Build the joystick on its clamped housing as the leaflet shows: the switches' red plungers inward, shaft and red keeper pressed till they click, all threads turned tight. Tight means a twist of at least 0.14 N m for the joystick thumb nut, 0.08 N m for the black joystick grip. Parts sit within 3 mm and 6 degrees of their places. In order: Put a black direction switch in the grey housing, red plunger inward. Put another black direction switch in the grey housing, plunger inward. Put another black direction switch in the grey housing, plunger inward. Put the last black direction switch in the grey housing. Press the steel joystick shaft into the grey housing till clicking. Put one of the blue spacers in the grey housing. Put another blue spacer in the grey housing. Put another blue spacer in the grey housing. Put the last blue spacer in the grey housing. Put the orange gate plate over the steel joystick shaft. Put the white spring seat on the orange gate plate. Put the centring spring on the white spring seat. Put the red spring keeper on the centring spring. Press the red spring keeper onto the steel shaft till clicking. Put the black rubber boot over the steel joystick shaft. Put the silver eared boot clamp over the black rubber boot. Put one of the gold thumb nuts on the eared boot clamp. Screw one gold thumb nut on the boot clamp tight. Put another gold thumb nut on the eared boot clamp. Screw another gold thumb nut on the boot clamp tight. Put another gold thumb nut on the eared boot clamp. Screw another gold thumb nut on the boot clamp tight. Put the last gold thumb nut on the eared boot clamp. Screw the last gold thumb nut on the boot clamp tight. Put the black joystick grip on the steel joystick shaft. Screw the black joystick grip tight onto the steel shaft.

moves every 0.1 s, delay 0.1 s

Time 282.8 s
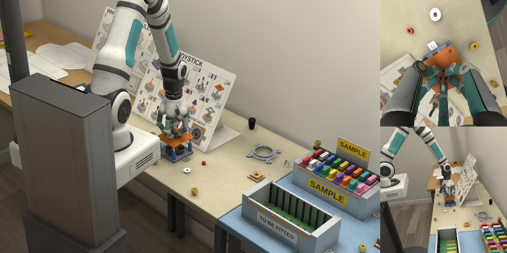C531 R486786715500600500426500567024t500480644i518494644m512516644r488516643l482494644e465635668

R501503498500501501500
R501504499r503497498
R500505499
R500506499
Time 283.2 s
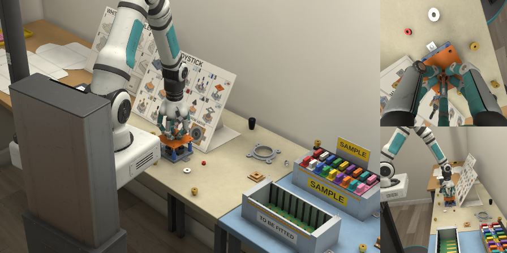C531 R486788715499600500427499568024t500480644i518494644m512516644r489516643l482494644e466636670

R500507499
R501508499l507503497
R500507498
R500504499t500503499
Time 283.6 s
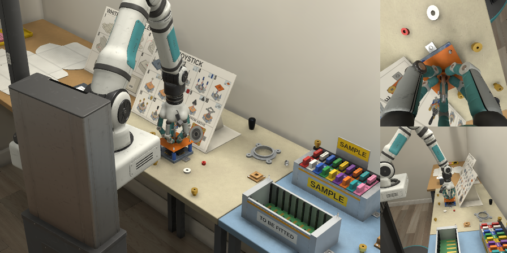C531 R486791715499600500427499568024t500480644i518494644m512516644r489516643l482494644e467639672

hold
Rr502497498
R500499498
hold
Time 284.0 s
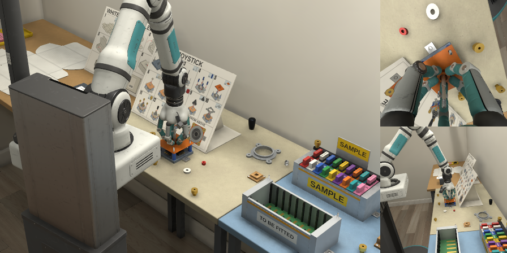C531 R486792715499600500427499568024t500480645i518494644m512516644r489516643l482494644e467639672

hold
Rt500501499i497501498m498497498r501498499l503501498
Rt500499500i499500500m500499500r501500500l501500500
Ri501500500m500501500r500501500l499500500
Ri501500500m500501500r499501500
Rt500499500i501500500m501501500r499501500l499500500
Ri501500500m501501500r499501500l499500500
Rt500498500i502499500m501501500r499502500l498499500
Rr499501500
Rt500497500i503499500m501501500l497499500
Rt500497501i504499501m502502501r498502502l496499501
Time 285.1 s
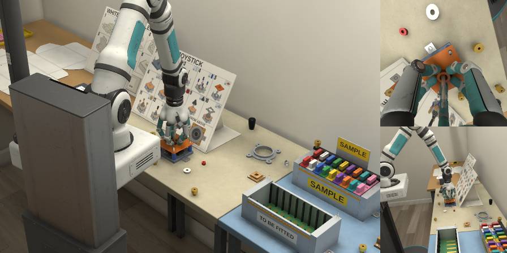C531 R486792715499600500427499568030t500477645i521493644m513518644r487519644l479493645e467639672

Rt500496502i504499502m502503502l496499502
Rr498503502
Rt500497501m501502501l498499501
Rt500497501r499501501
Ri501500500
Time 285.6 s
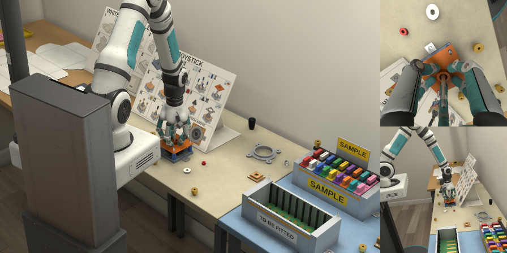C531 R486792715499600500427499568037t500474646i525492646m516522646r485522646l475492646e467639672

R501496499
R501489499t500497501l498499501
R500477498t500499500
R500464498m501501500r499500500
R500462499t500501500r499501500
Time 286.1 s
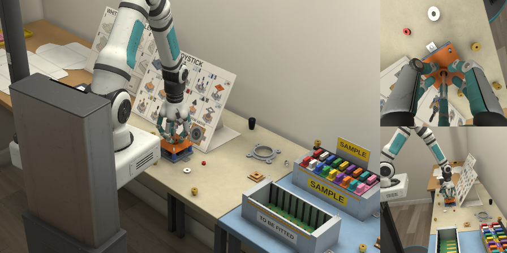C531 R486785715499600500427499568039t500471647i526492646m516522646r485522646l474491647e464633666

R500472499i501500500
R500484499
hold
hold
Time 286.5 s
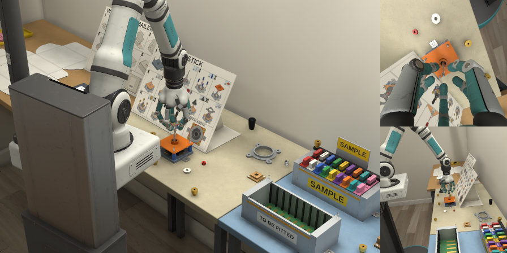C531 R486774715499600500427499568040t500472647i526492646m516523646r484523646l473491647e462629661

hold
Rt500497501i505498502m502503501r498503501l495499501
Rt500482505i523492506m510514505r489514505l477493505
Rt500464505i548484504m523532505r477532505l452484503
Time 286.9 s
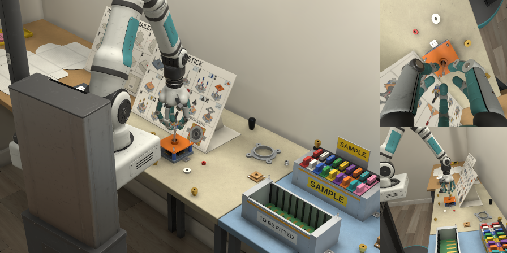C531 R486775715499600500427499568041t500472647i527491646m517523646r483523646l473491647e462629661

Rt500447500i567478491m531543501r471539501l433478491
Rt500458496i560481482m527537496r473537496l440480482
Rt500473494i541487479r483523494l459487479
hold
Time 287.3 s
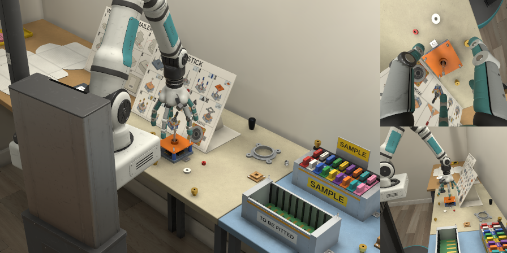C531 R486775715499600500427499568149t500417649i598468641m549567650r452566650l402468641e462629661

Ri508497493l490497492
Ri507497494m501501499l495498495
hold
Rt500509500i504499496m498498499r502497500
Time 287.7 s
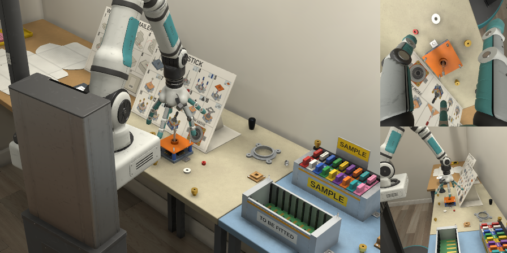C531 R486775715499600500427499568158t500410646i610464631m553572647r447572646l388464630e462629661

Rt500512500m496495499r505494500
Rt500512500m495493500r506492500
Rt500508500m494492500r506492500
Rt500506500m494491500r506492500
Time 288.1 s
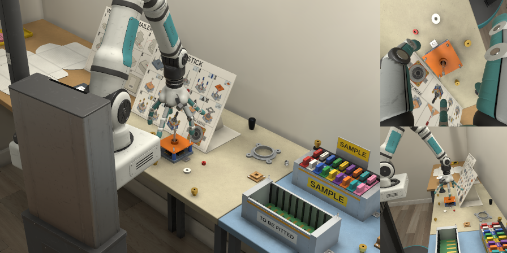C531 R486775715499600500427499568144t500423647i613464629m548566647r453565647l391465633e462629661

Rt500505500m493491500r506491500
Rt500504500m494491500r507491500
Rt500505500m493491500r507491500
Rt500506500m493491500r507491500
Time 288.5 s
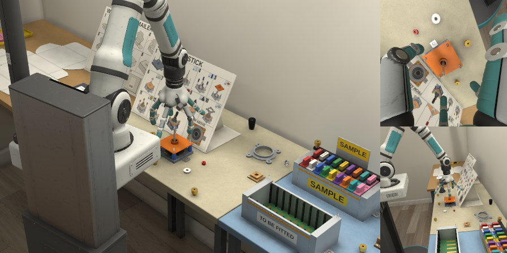C531 R486775715499600500427499568122t500429647i613464629m540555647r460555647l391465633e462629661

Rt500507500m493490500r507490500
Rt500508500m493490500r507490500
Rt500508500m493490500r507490500
Rt500508500m493490500r507491500
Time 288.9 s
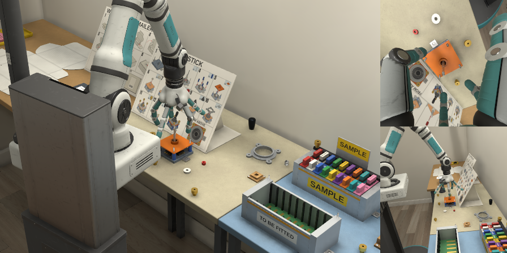C531 R486775715499600500427499568097t500438647i613464629m532544647r468544647l391465633e462629661

Rt500508500m493490497r507491496
Rt500509500m493490493r507490492
Rt500510500m493491489r506491489
Rt500510499m494491489r506491490
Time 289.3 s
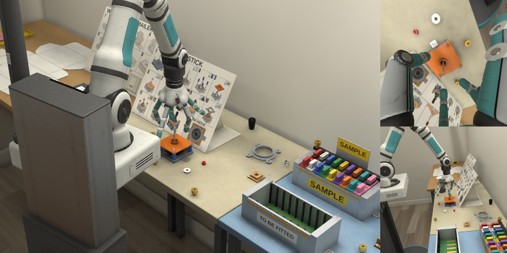C531 R486775715499600500427499568070t500448647i613464629m523532642r477531641l391465633e462629661

Rt500511494m494492492r506492493
Rt500511490m498497496r502497496
Rt500511488m498498499r502498499
Rt500510491m498498500r502498500
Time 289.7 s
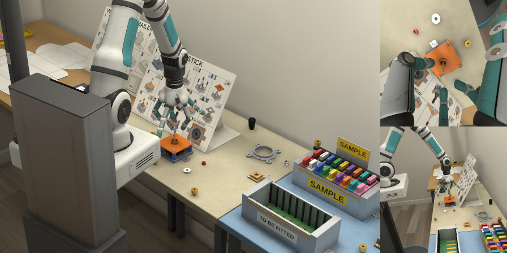C531 R486775715499600500427499568048t500463639i613464629m517524633r483524633l391465633e462629661

Rt500508497m500499500r500499500
Rt500499503i498501502m498497499r502497499l497499497
Rt500496502i500500501m499499500r501499500l496499496
Rt500499498
